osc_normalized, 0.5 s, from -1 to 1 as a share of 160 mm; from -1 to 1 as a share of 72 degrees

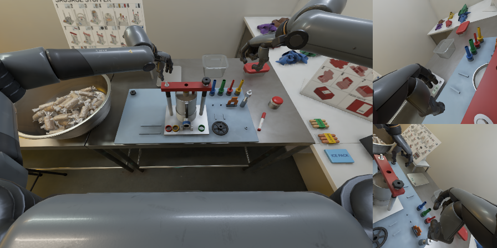R 582 -249 331, 0 0 -100, 90 43 0, 12, tips 17 26 108, 26 66 109, 6 44 74, -13 40 67. L 669 97 227, -1 0 -100, -91 41 1, 47, tips 17 -14 124, 26 -79 125, 6 -78 125, -13 -41 67. Base. Head 0 58. Camera 119 0 655, 52 0 -85, -1 -100 0

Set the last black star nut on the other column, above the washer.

[0.000, 0.000, 0.000, 0.000, 0.000, 0.000, 0.75, 0.000, 0.000, 0.000, 0.000, 0.000, 0.000, 0.000, 0.000, 0.000, 0.000, 0.000, 0.000, 0.155, 0.592, -0.436, -0.001, -0.002, 0.089, 0.01, 0.000, 0.000, 0.000, 0.000, 0.000, 0.000, 0.000, 0.000, 0.000, 0.000, 0.000, 0.000, 0.000, 0.000, 0.000, 0.000, 0.000]
